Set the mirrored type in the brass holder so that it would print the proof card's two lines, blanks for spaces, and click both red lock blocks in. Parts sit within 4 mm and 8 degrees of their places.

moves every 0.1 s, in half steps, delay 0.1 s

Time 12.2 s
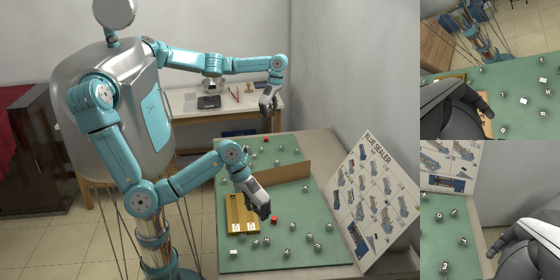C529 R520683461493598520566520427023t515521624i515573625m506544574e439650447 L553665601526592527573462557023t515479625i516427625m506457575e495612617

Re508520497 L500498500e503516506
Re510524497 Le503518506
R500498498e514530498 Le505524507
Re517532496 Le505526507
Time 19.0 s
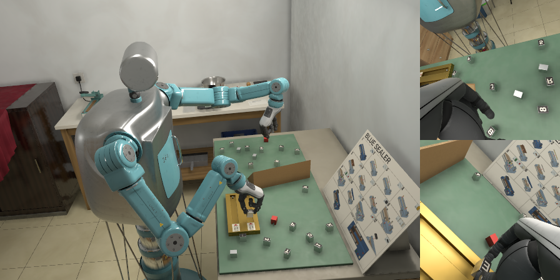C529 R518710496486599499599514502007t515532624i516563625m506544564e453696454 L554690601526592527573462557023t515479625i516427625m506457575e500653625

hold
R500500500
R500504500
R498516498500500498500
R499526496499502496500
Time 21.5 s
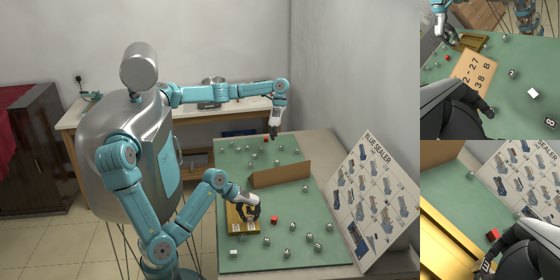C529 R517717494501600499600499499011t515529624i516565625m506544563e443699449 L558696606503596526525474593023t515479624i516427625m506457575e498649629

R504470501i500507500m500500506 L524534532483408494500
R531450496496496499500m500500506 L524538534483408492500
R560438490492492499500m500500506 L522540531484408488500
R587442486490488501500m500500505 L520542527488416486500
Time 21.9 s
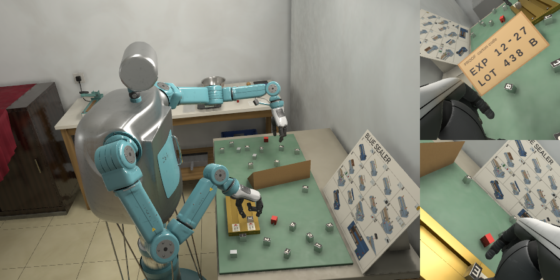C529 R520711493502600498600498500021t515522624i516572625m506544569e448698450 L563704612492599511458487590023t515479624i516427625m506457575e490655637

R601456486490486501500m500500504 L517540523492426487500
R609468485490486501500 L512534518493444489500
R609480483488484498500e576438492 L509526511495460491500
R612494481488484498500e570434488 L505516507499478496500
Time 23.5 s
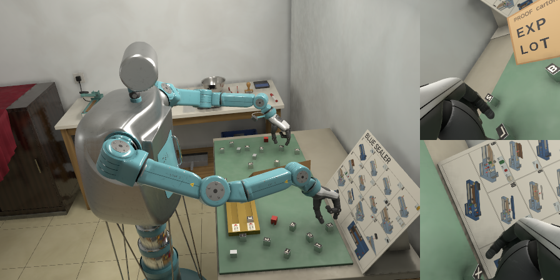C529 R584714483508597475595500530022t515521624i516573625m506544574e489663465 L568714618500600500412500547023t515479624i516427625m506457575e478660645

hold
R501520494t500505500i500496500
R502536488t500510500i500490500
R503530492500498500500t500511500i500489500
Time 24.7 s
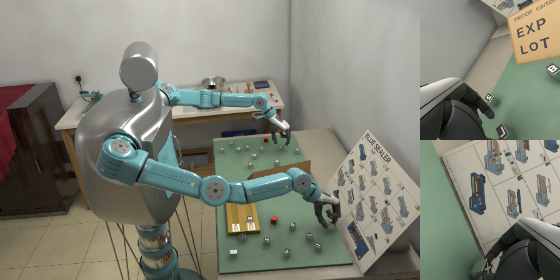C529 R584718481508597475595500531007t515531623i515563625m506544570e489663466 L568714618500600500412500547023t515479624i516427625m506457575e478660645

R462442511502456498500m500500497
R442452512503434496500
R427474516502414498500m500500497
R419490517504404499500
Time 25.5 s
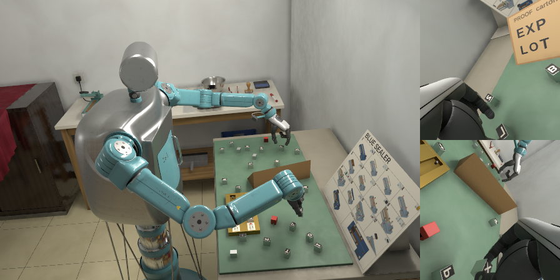C529 R558707488527596500516495599007t515531624i515563625m507544564e478672443 L568714618500600500412500547023t515479624i516427625m506457575e478660645

R425500520506400503500
R425500520506400503500 L500500500
R425502520505402505500
R424502522503402505500e532468535
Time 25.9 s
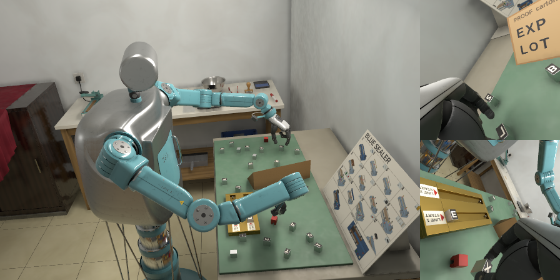C529 R541707492518596521446492584007t515531624i515563625m507545563e481668445 L568714618500600500412500547023t515479624i516427625m506457575e478660645

R426504524503402505500e534458529
R431506521501408506500e532454529
R437510517501416506500e528458530
R449512515501432504500e520468529
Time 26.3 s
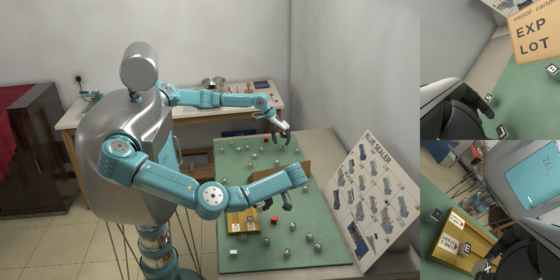C529 R525708497497596528405488530007t515531624i515563625m507545563e487661451 L568714618500600500412500547023t515479624i516427625m506457575e478660645

R464516511499450504500e513482526
R479512507500472502500e508492517
R492506503500490502500
hold
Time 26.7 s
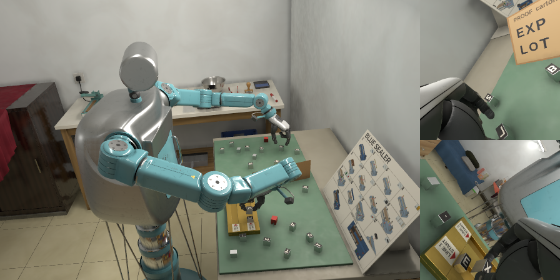C529 R518711499487596526401486499007t515531624i515563625m507545563e490656456 L568714618500600500412500547023t515479624i516427625m506457575e478660645

R500500500
hold
R502510500
R500524500500502498500e502500500
R500526500e502498500
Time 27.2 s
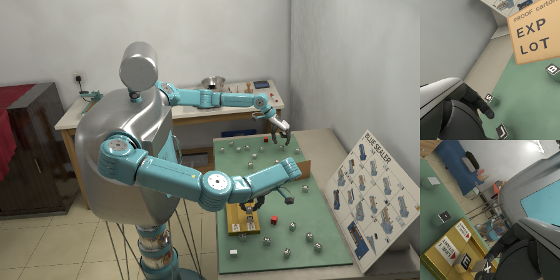C529 R518711499486596526401486499007t515531624i515563625m507545563e490656457 L568714618500600500412500547023t515479624i516427625m506457575e478660645

R500518498
R504510501
R506506499
R504504499499500492500
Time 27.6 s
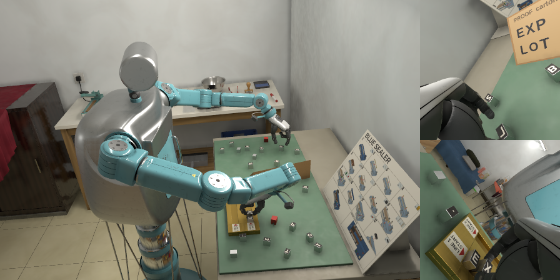C529 R518716499487596526401486500007t515531624i515563625m507545563e491656457 L568714618500600500412500547023t515479624i516427625m506457575e478660645

R498506500498500484500
R494508497499500480500
R495508495500500482500
R495506493
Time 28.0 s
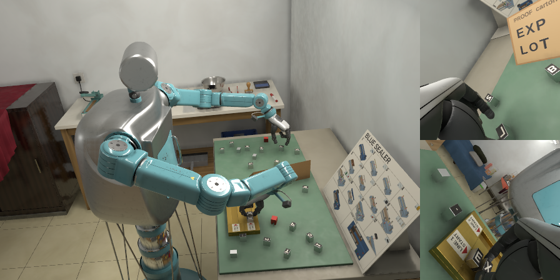C529 R518717499496597525400496500007t515532623i515564625m507545563e489657452 L568714618500600500412500547023t515479624i516427625m506457575e478660645

R497502492501500496500
R499502492
hold
hold
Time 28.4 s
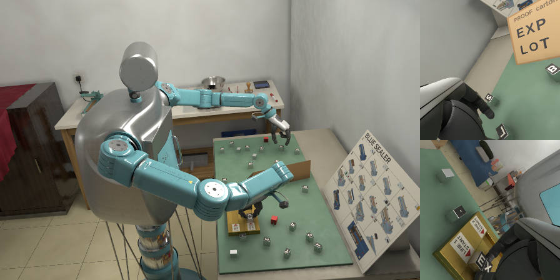C529 R518717497501597526400501500007t515532623i515564625m507545563e488657448 L568714618500600500412500547023t515479624i516427625m506457575e478660645

R500500498t501514496i503484495 L502518500t500498500i500501500
Rt500506498i501493498 L502534502t500493500i500507500
Rt501500500i500501500 L502532500500500498500t500488500i500512500
Rt500499500 L500516500t500497499i500502499
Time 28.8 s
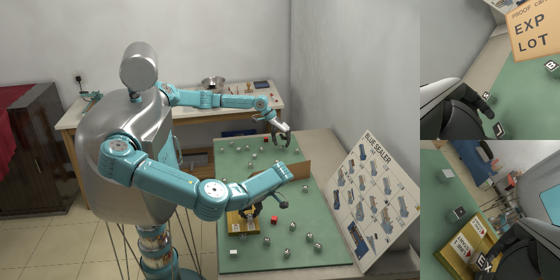C529 R518717497500597526400500500007t515532624i515564625m507545563e488657448 L568717618500600500412500547020t516477625i516429625m506457575e478662644

Rt500499500i500502500 L500506500t500491498i500508498m500500498
R500496500t500498500i500502500 Lt500500499i500502500m500500499
R500486500t500497500i500504500 Lt500492499i501510499m500500498
R502472500500506500500t500492500i500507500m500499505 L500496500t501486497i502515496m500500497
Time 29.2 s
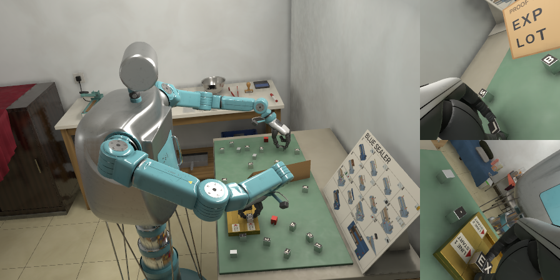C529 R518717497500597526400500500011t515530624i515566625m507545563e488657448 L568720618501600500412500547009t515470624i515436625m506457573e478662644

R508468497496536501500i500505500m500498507 L500484500t502481494i503519493
R517472494494568501500t500494500m500499509e486490454 L498466498m500500497
R521482493492586503500i500501500e479494447 L490436483500498502500t502481493i503519493m500500497
R525486491491592505500m500501504e475498446 L479414461500494502500t502481494m500500497
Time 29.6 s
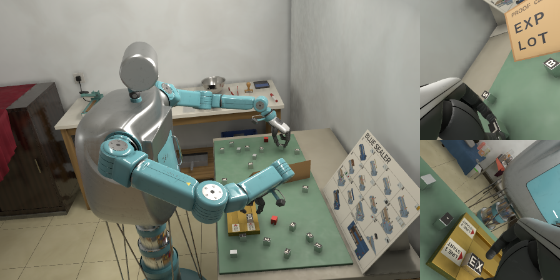C529 R520711496506597522403501525020t515522624i515572625m507543570e486655442 L568716618501600500412500547007t516469624i516438625m506456570e478661645

R529492492493594507500e473502450 L465420433500492502500m500500497
R531494492495594507500 L452436409501490504500m500500497
R534496491495594507500 L448448396501488504500
R538496487497594510500m500500501 L446456392499488504500m500500497
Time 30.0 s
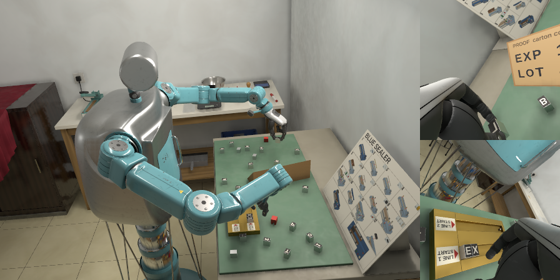C529 R526709494513599509442500581022t515521624i515573625m507544573e481655431 L561700605499600501409498542007t516469624i515438625m506456567e476656648

R542496486499592510500e480492469 L445464389499488504500
R546498486501592510500e483488473 L445468389501488504500
R553500483503592510500e488490482 L443474389501486504500m500499498
R557504480505588509500e495494491 L443478387499486504500
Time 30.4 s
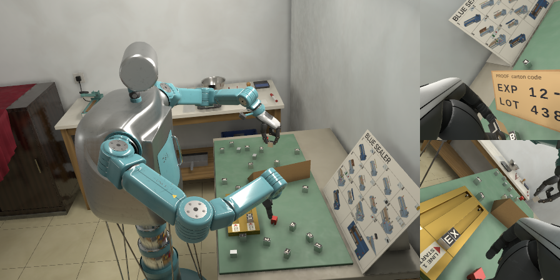C529 R535709491508600499507501600022t515521624i515573625m507544574e477654425 L549691581496600502406496534007t516469624i515438625m507456564e482659643

R566508477505576507500e506496503 L443486387499488504500
R568514475503560505500 L441494387501488504500
R557520480502536502500 L443502387501486504500
R540524485502516502500 L443508385499486504500
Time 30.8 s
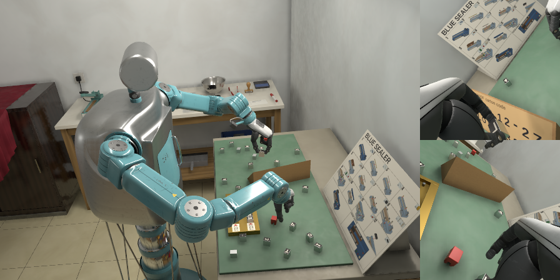C529 R548710486501600499559500580022t515521624i515573625m507544574e477653425 L536688557494600502403494524008t516469624i515438625m507455563e493665627

R521518491500506500500 L441516385499488506500e537512392
L443522387499488506500e542482403
L444528391501488504500e541462405
R500500500500500500500 L444534391501488504500e534456400
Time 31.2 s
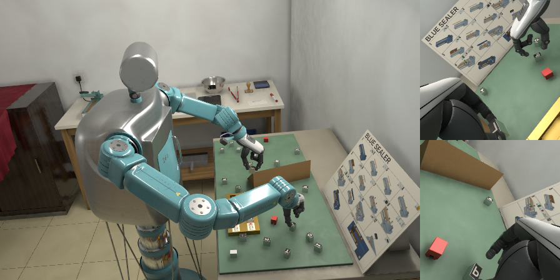C529 R554714484500600500566500576022t515521624i515573625m507544574e479655428 L524691532490600501402490514008t516469624i515438625m507455562e502667604

L444540393499488504500e524456396
L446544398497488504500e515456395
L452548407497488504500e504464400
L461550420500490502500e488490413
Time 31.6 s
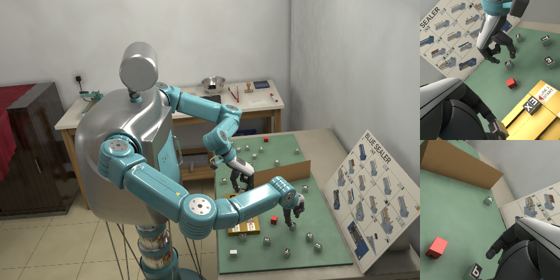C529 R554714484500600500566500575022t515521624i515573625m507544574e479655428 L512700509488599501401488505008t516469624i515438625m507455562e508657581

L470546443500494502500e478514438
L481538463498496502500e481520463
R500500502 L490522483
hold
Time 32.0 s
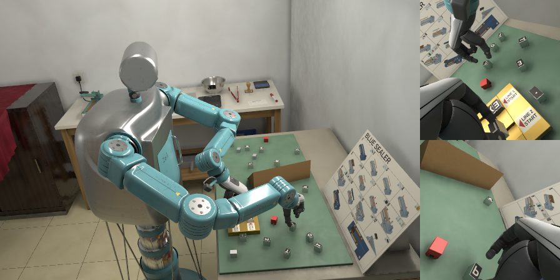C529 R554714484500600500566500576022t515521624i515573625m507544574e479654428 L505710496486599500401486500008t516469624i515438625m507455562e504658567

hold
hold
hold
L502514500504500499500
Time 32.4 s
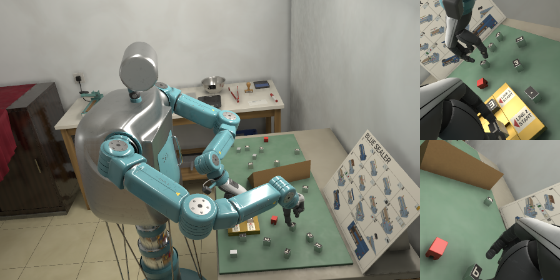C529 R554714484500600500566500576022t515521624i515573625m507544574e479654428 L504710495486599500401486500008t516469624i515438625m507455562e504658566

L500526498507502495500
L498524498506502497500
L500514500
L504508501500500500500
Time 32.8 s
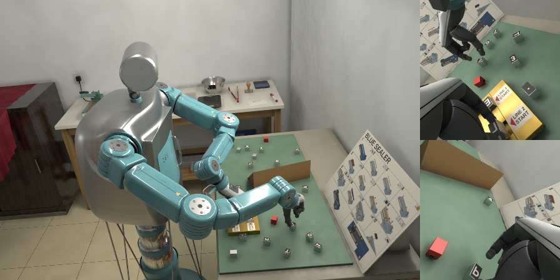C529 R554714484500600500566500576022t515521624i515573625m507544574e479655428 L505714495488599503401488500008t516469624i515438625m507455562e503660564

L508504501498500498500
L502504500499500490500e494510497
L496506499500500482500e485524492
L494508497501500480500
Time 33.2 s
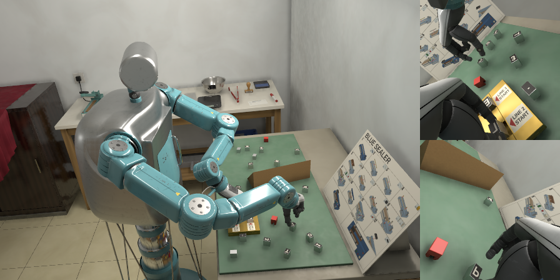C529 R554714484501600500566500576022t515521624i515573625m507544574e479654428 L505716495493600503400493500008t515470624i515439625m507455562e502661565

L495508495500500484500e485520490
L497504492e485520490
L499502490e487516492
L499502494
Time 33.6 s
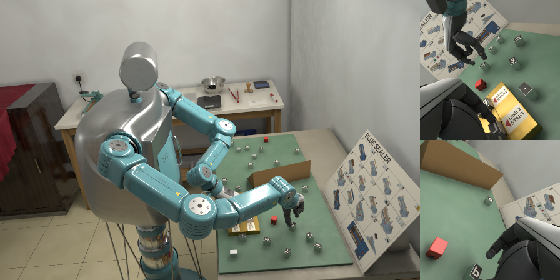C529 R554714484500600500566500576022t515521624i515573625m507544574e479655428 L504717494502600504400502500008t515470624i515439625m507455562e499665562

hold
hold
R498520500500498500500t500504501i500496501 L500498498t501490497i502509497
R498538500t500510501i500490501 Lt501500500i500501500
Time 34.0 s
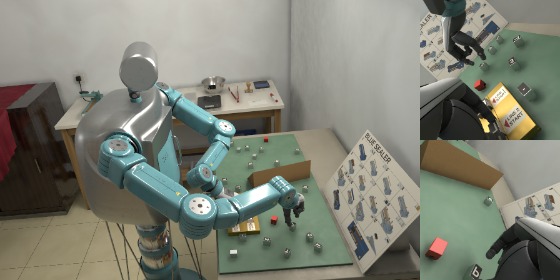C529 R554714484501600500565500576022t515521624i515573625m507544574e479654428 L504717493502600504400502500008t515470624i515439625m507455562e498666562

R498534500500498502500t500511500i500489500 Lt500501500i500499500
R500516500t501504499i501495499 Lt500502500i500499500
R500506500t501510497i501490497m500500498 L500498500t500502500i500498500
Rt502517495i503484495m500500497 L500496500t500502500i500498500
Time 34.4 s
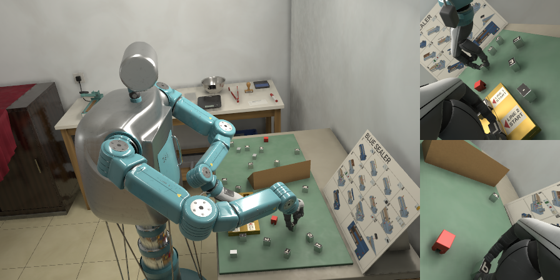C529 R554720484500600500564500576010t515529624i515564625m507544574e479657430 L504717493502600504400502500011t515472624i515436625m507455562e498666562

R498500500t502520494i503481494 L500486500t500507500i500491500m500501504
R500496500m500500497 L499474508500498498500m500501506
R500486500m500500497 L498468542500488500500m500499507
R498470502502496500500m500500497 L499470583500476500500m500500506e525490552
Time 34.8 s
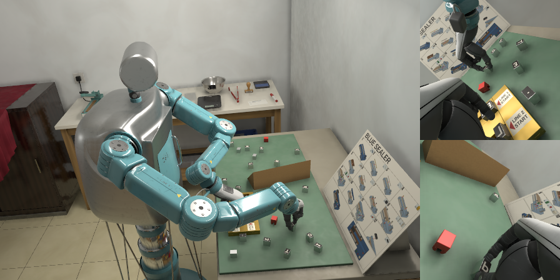C529 R554719484500600500564500576007t515531624i516562625m507544571e479657430 L504713495502600503400503499021t515478624i515429625m507456567e499665562

R487450508502474498500m500500497 L499482609500470500500m500500506e544458565
R474438515502450498500 L499492621500466500500e549432567
R461454519504430499500m500500497 L503494624500464502500e540432572
R454476524504418499500 L507496624500464502500e529446581
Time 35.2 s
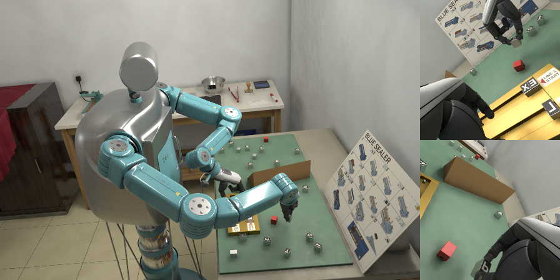C529 R550709486501600501543499590007t515531624i516562625m507544567e479654428 L504709518502600503403502476023t515479624i515427625m507456573e506658575

R452490526506412501500m500500497 L513498625500464502500e521446584
R452494526506410501500 L517498626502462502500e517430581
R452498526506410501500m500501498 L523498624502462502500e509426584
R450500525504410503500 L528500621500462500500e495452594
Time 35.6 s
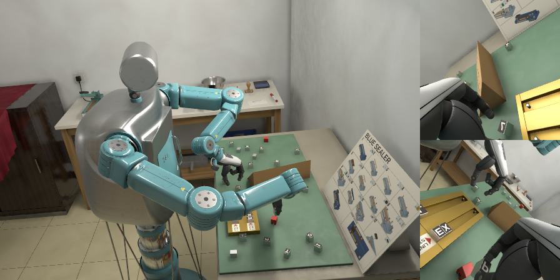C529 R539706492499600506480494598007t515531624i516562625m507544564e484654435 L507708544500600502412501452023t515479624i515427625m507456574e512645592

R452502528503410505500 L534502620500464500500e481472606
R452504528503412505500 L540502619500464500500e471480609
R452506528501412504500 L547502616500464500500e461484606
R452508526501412504500 L551502610500464500500e457484595
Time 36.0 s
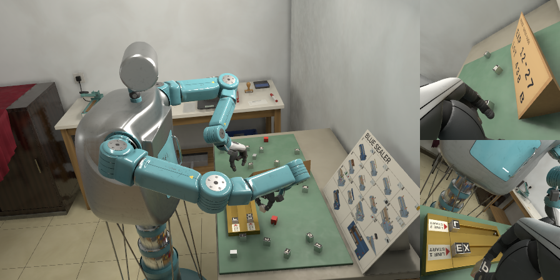C529 R529707497493600507424490565008t515531624i516562625m507545563e490652450 L515709570500600501429501430023t515479624i515427625m507456574e508637615

R456508524501418504500 L556504609500464500500e454486584
R460512523499428506500e510490562 L558506607500466500500e456488571
R471514518499444504500e507490549 L555508597500470498500e460496555
R480514511500460502500e504494533 L549512584500472498500e468506540
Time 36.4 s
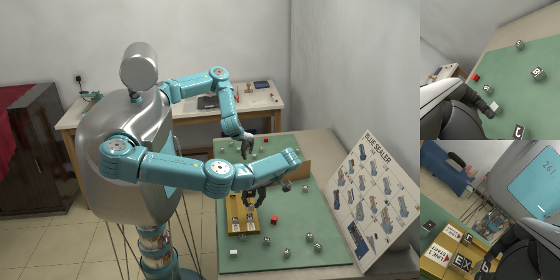C529 R519709502487599502402487513008t515531624i516562625m507545563e493651464 L527710593499600500449500414023t515479624i515427625m507456574e498634634

R489510505500478502500 L538518562500478498500
R496504501 L526522542500486500500
L513514520
L503506505
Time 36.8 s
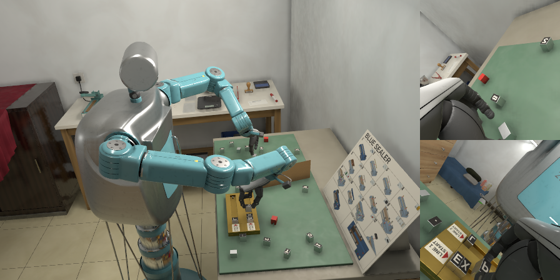C529 R517711503486599500401486499008t515531624i516562625m507545563e494650469 L534714605499600500462500408023t515479624i515427625m507456574e493635639

hold
hold
R502514498500504500500 L500500500
R502526498500508502500
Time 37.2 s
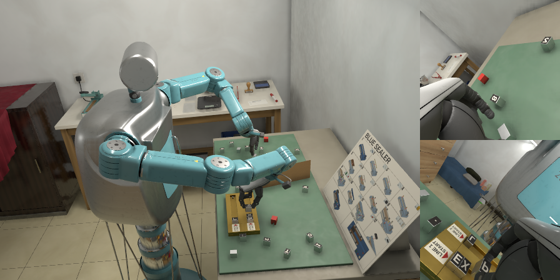C529 R517711503486599500401486499008t515531624i516562625m507545563e494650469 L534714605500600500462500408023t515479624i515427625m507456574e493636640

R502524500
R502514500
R504508501
R506504501500500498500
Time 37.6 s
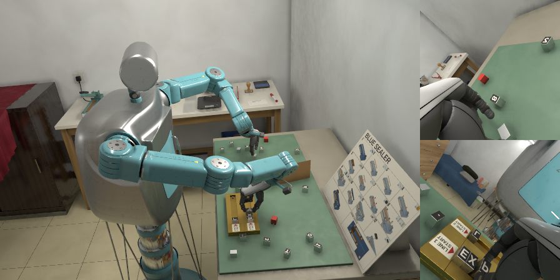C529 R518715503485599501401485503008t515531624i516562625m507545563e493653472 L534714605500600500462500408023t515479624i515427625m507456574e493636640

R502506500499500490500
R496508497500500482500
R495508495501500480500
R495506493500502484500
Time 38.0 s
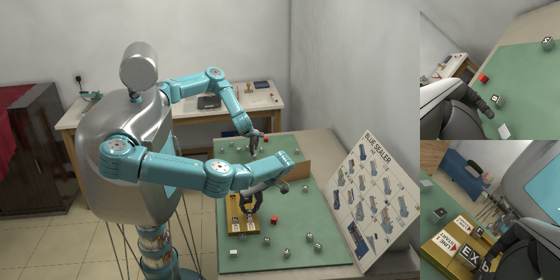C529 R518717503493600501400493502007t515532624i516563625m507545563e493653467 L534714605500600500462500408023t515479624i515427625m507456574e493636640

R497502494
R497500492501500496500
R499500494
hold
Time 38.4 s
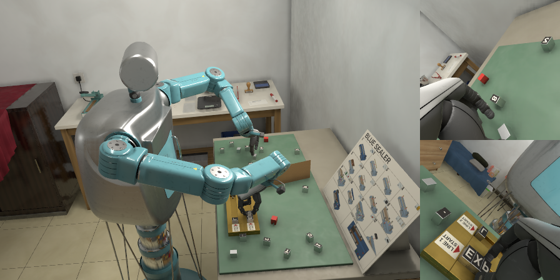C529 R517717502499600501400499503007t515532624i516563625m507545563e492653460 L534714605500600500462500408023t515479624i515427625m507456574e493636640

hold
Rt502509497i501490497 L500520498t500494500i500505500
R500498498t500499500i500499500 L500538498500498498500t500489500i500511500
Ri500501500 L500532498t500488500i500512500
